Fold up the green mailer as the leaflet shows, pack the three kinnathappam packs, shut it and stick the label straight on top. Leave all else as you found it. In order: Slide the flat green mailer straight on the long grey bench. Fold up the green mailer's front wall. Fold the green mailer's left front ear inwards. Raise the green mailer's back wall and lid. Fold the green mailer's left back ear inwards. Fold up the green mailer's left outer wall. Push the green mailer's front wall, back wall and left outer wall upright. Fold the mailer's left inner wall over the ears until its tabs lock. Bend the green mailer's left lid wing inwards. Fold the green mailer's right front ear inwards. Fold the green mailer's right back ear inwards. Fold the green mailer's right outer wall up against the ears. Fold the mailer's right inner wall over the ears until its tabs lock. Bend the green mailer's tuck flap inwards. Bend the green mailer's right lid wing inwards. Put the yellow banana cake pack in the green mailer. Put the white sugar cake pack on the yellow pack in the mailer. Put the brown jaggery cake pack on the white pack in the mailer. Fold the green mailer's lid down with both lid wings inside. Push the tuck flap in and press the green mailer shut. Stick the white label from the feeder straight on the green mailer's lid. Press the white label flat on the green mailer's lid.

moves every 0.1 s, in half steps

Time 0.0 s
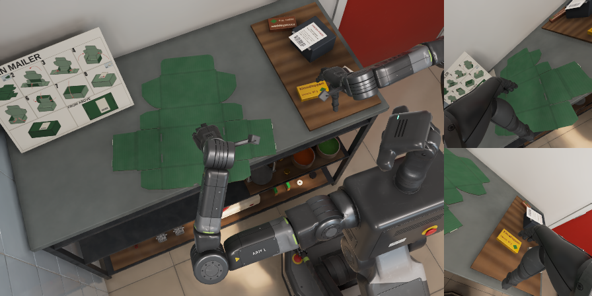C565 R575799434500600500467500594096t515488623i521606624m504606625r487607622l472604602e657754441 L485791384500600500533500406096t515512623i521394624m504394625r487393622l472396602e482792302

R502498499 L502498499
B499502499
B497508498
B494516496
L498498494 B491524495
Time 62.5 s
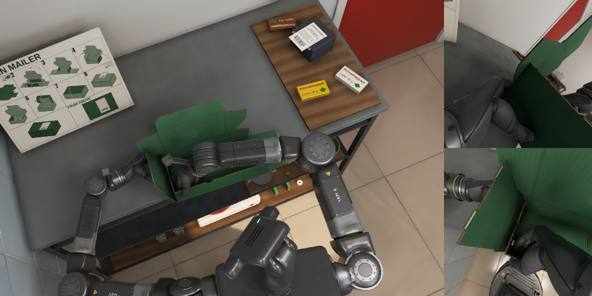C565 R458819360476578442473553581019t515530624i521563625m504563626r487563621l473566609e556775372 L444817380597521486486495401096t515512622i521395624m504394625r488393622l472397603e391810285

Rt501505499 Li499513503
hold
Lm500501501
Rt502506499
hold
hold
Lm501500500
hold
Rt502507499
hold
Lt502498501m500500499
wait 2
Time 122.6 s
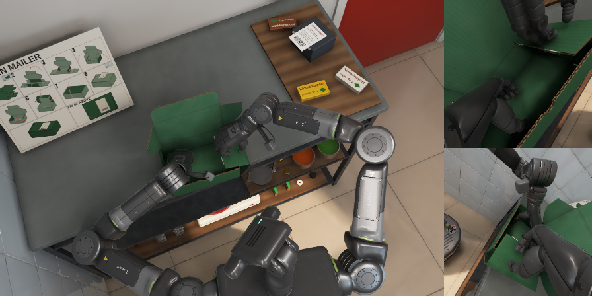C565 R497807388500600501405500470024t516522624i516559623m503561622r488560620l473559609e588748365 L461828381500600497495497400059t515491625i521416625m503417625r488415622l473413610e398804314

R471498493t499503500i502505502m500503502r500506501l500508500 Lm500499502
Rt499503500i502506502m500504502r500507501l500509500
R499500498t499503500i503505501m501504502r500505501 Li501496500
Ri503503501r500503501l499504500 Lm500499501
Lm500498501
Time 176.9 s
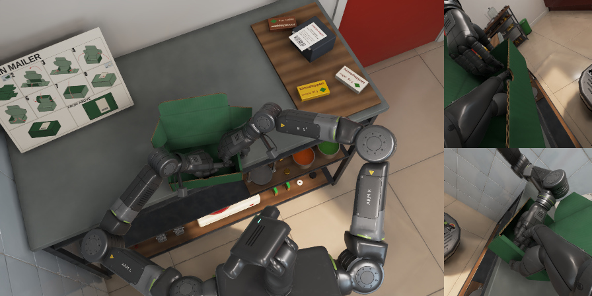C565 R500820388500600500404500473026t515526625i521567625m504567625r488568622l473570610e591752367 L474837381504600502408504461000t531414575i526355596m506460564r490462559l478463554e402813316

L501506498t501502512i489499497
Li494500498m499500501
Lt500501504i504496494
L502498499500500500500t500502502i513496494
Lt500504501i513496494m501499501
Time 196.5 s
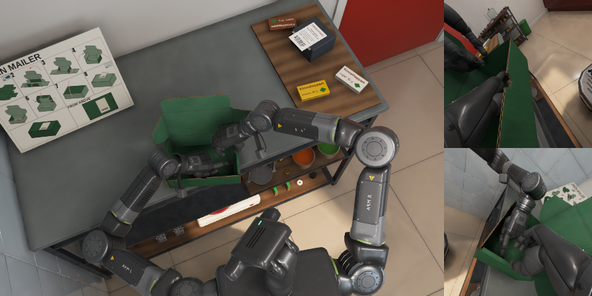C565 R495809389500600502400500494026t513526624i521567625m504567625r488568622l473570610e587742362 L474837381504600502408505462000t531414578i520357596m505460564r490463559l478463554e402813316

Lt501502507i513498498
Li513500501
R501500502500500500500t502504500 L502500501500500500500t500502502i512502503m500499501
L502500501t500504501i513502501m500499502
R501500502 Lt500507503
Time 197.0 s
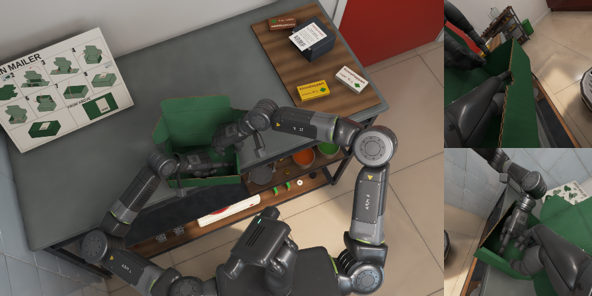C565 R495808390502600502400502494026t516526625i521567625m504567625r488568622l473570610e586742361 L473837382506600502409506460000t532417585i532357598m505459564r490463559l478463554e402814316

Rt501503499 Lt499508505i504496494m500500503
Rt500503499 Lt499507503i496495493m500501500
R501504496 L499498496t499504500i489494493
R501510496499500502500t499502499 L483476498498502507500t499500497i488495493
R503516495 L467452500498502509500t500496493i488495493m500500499
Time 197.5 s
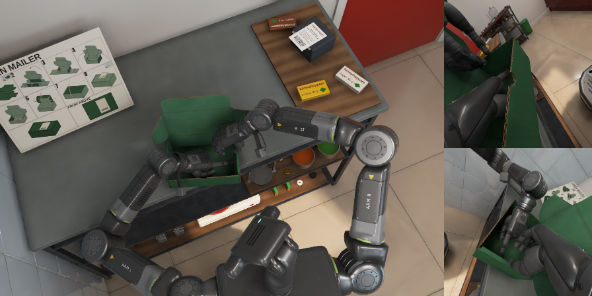C565 R495809390500600502400500494025t516527624i521567625m504567625r488568622l473570610e587742361 L472836381503600502408504461001t531423585i524354594m505460565r490462559l478463554e402812316

R505524495497500503500 L459436502498502509500t500494496i493496492
R505528495t500502500 L463442501496502507500t501496501i502497496
Rt501501501 L478464502t501498506i507501502
R500498500500500500500t502500501 L510514499501500498500t501499506i508502503
Rt502499501 L518528499i505503505
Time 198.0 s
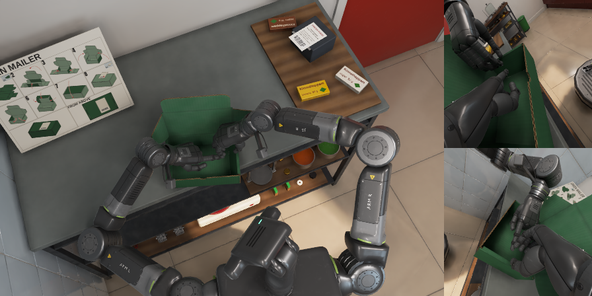C565 R496809390500600501400500494023t514529624i521567625m504567625r488568622l473570610e588742362 L466827382499600500408500461000t532417586i525353593m505460564r490462559l478463554e401807318

Rt502498501 Li502504504
Li501504504
R503502497 Li500502502
hold
R503510497 L498490499i500499500
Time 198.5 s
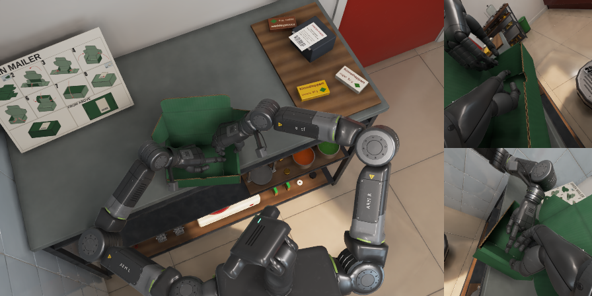C565 R495809390500600501400500495025t515527624i521567625m504567625r488568622l473570610e588742362 L467829382500600501408501461000t532417587i527357597m505460564r490463559l478463554e401809317

R505524497500498500500 L488474501499498502500
R507532496t501499500 L484468502499496502500
Rt501499501 L490480503
Rt501497501 L496494501i500499499
Li500499498
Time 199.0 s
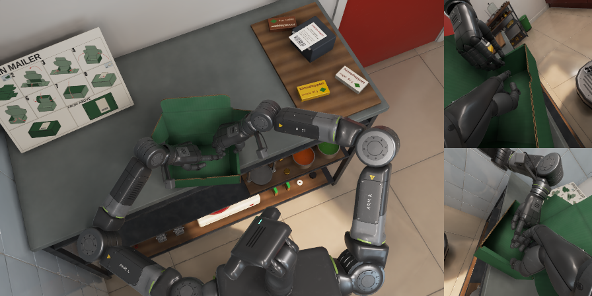C565 R496809390500600502400500494023t515529623i521567625m504567625r488568622l473570610e588742362 L465824382499600500408500460000t532417587i527356597m505460564r490462559l478463554e401807317

Rt501496502
Rt501496502 Li500499498
R503526497t501496502 Li501497496
Rt501495502
L504510501497502505500
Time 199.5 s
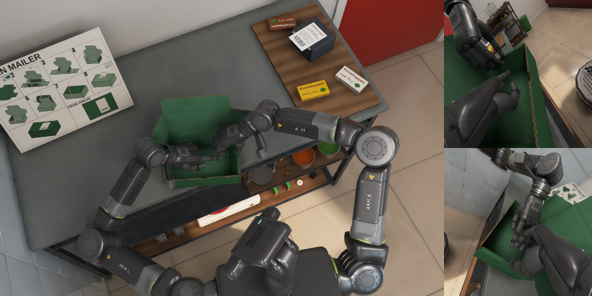C565 R495809390500600501400500494025t515528624i521567625m504567625r488568622l473570610e587742362 L465825382499600500408499460000t532417587i527356596m505460564r490463559l478463554e401807317

L508526500496504509500i500498497
L512534499495506512500
Rt502495501 L514534498496506509500
L518526499498504507500
L521518501
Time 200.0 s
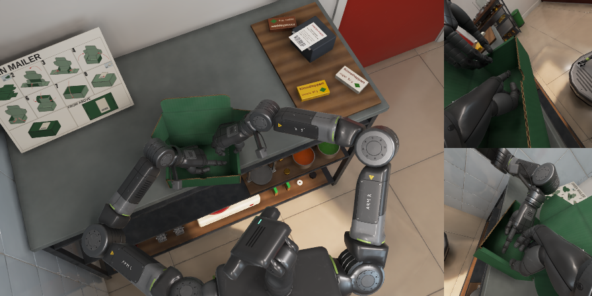C565 R495809390500600501400500494025t515527624i521567625m504567625r488568622l473570610e587742362 L467832381492600497407491464000t532417587i527357597m505460564r490462559l478463554e403808320

R505514497 L516506500i500497496
R505498497t502494501
R505492497
R505492497499500502500 Li500497496
R514496496 L503496497i501495493
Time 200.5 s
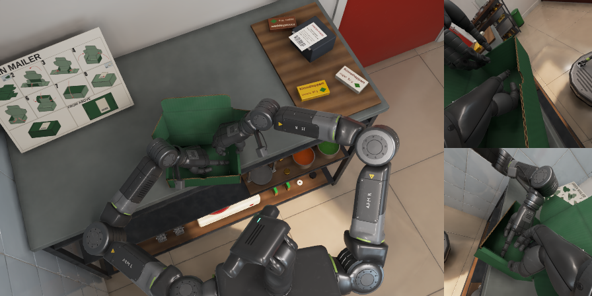C565 R496809390500600500400500494030t517522625i521567625m504567625r488568622l473570610e588742361 L469833382492600497407491464000t532417587i527355595m505460564r490462559l478463554e404809321

R520498499t499502499
R518506499t498504499 Li502496493
R510512499 Li501497495
R502516499t499503500 Li501498496
R500518500
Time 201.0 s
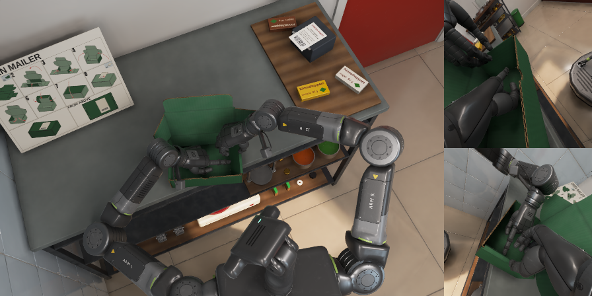C565 R498809390499600501400499494027t515525624i521567625m504567625r488568622l473570610e591743361 L469833381492600497407491464000t532417587i528350589m505460564r490462559l478463554e404809321

R502520499 L506500500i500499498
R502520499 L513500501
Rt500502500 L519498501
L519496501i500498497
Rt499502500 L519496501
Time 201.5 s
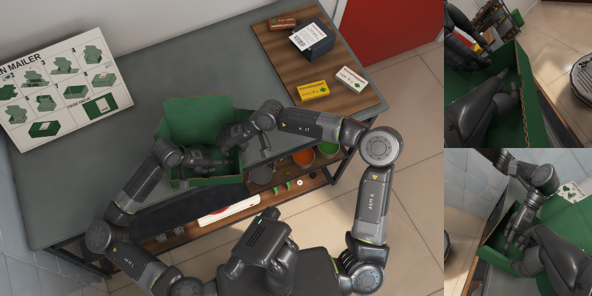C565 R498809390500600501400500494026t516526624i521567625m504567625r488568622l473570610e590743362 L472832382492600497407491464000t532417587i527351589m505460564r490463559l478463554e405809323

L519496501i500498497
Rt499502500 L521496501i499500500
Rt499503500 L521496501i500501502
L516502500i500502503
L511510501i502502502
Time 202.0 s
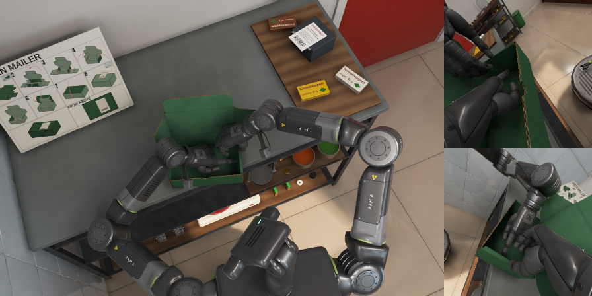C565 R498809390500600501400501494028t515524624i521567625m504567625r488568622l473570610e590742362 L475832382493600498407492463000t532417587i525354594m505460564r490462559l478463554e407809325

Rt499505500 L508516500i504499498
L506516498i505497496
Rt500506500 L503512497i505499497
Li506500498
Rt500507499
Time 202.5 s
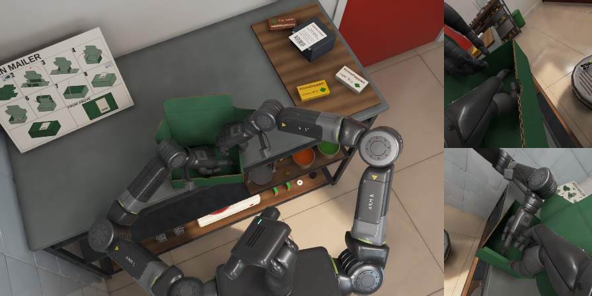C565 R498809390501600501400501494028t515525625i521567625m504567625r488568622l473570610e590742361 L476835382493600497407492463000t532417587i529356595m505460564r490462559l478463554e407811324

Rt500507499 L504500499i503501502
Rt500507499 Li501503505
Li499504506
Rt500507499 Li497505506
L504500499i496504505
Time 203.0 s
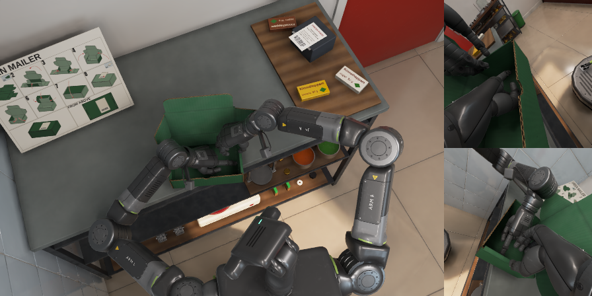C565 R498809390500600501400501494027t515525625i521567625m504567625r488568622l473570610e590742361 L476834382493600498407493463000t532417587i527358598m505460564r490462559l478463554e407811324

Rt500507499 L503496497i495503504
L505492497i496501501
Rt501508499 L508490498i498497496
L511490501i501495494
L513492501i504495494
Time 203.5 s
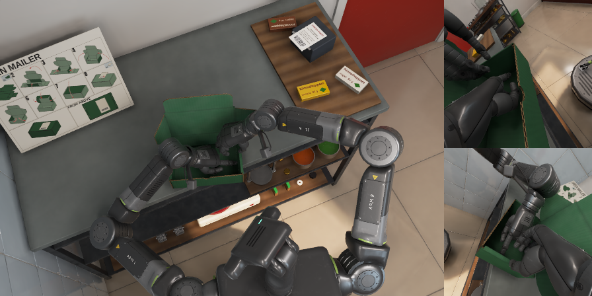C565 R498809390500600501400501494027t515525625i521567625m504567625r488568622l473570610e590742361 L477833382492600497407491464000t532417587i523361602m505460564r490462559l478463554e408810326

L515496500i507495494
L510502499i509496494
L506510498500500500500i510496494
Rt501509498 L506516498i511496494
Rt501510498 L505514497i510494492
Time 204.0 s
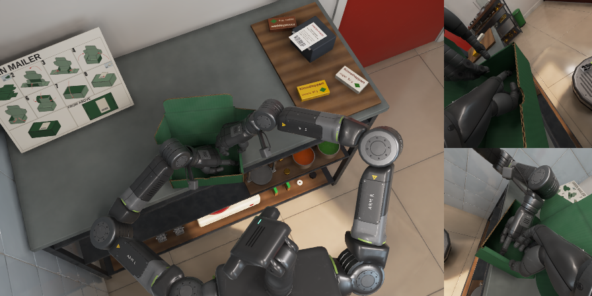C565 R498809390501600501400501494027t515525625i521567625m504567625r488568622l473570610e590742361 L478833382492600497408492462000t532417587i529361601m505460564r490463559l478463554e408810326

L505510497i506492489
Li503490487
Rt501511498 Li500489486
Li497492490
Rt501512498 Li495492490
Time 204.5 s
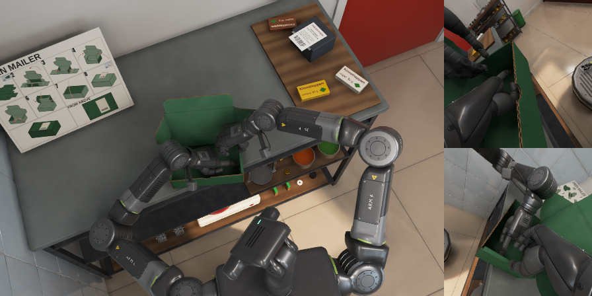C565 R498809390501600501400501494028t515524625i521567625m504567625r488568622l473570610e590742361 L477835381493600498408493463000t532417587i527357597m505460564r490462559l478463554e407811325

Li494492489
Li495493490
R499518498t502513497 Li496492490
R501512498 L507504502i499493491
R501504498499498502500 L502504501i501495494
